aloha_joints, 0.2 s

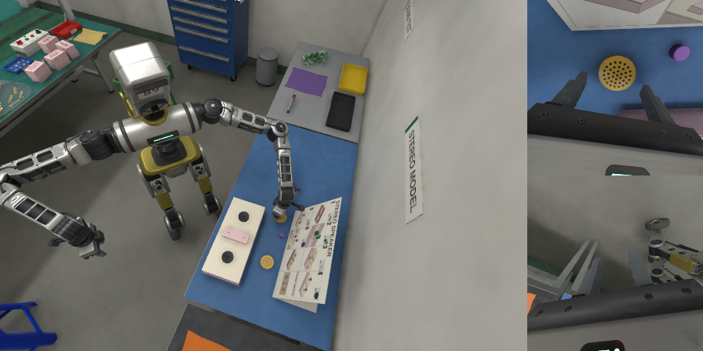R joints 107 86 -114 123 -93 84 -52, 330 -360 953, 0 0 -100, -100 1 0, 40. L joints 63 58 -82 81 78 -73 53, 467 373 816, 0 0 -100, 49 -87 0, 84. Torso joints 436. Base. Camera 814 -7 1932, -44 31 -84, 47 88 8
[1.100, 1.012, -1.430, 1.408, 1.364, -1.274, 0.919, 0.76, 1.876, 1.497, -1.989, 2.153, -1.615, 1.467, -0.904, 0.36, 0.436, 0.000, 0.000, 0.000]

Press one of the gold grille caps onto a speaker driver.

[1.105, 1.002, -1.446, 1.389, 1.367, -1.262, 0.913, 0.76, 1.876, 1.497, -1.989, 2.153, -1.615, 1.467, -0.905, 0.36, 0.435, 0.000, 0.000, 0.000]
